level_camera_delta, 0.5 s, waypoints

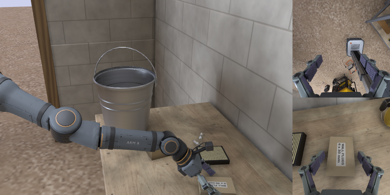R 232 659 720, 72 70 -4, -6 0 -100, 95. L -811 330 1359, 0 100 0, 85 0 -52, 106. Camera 682, 0 42 91, 100 0 0

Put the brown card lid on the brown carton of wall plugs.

R500502500500500499478 L500500500500500500500
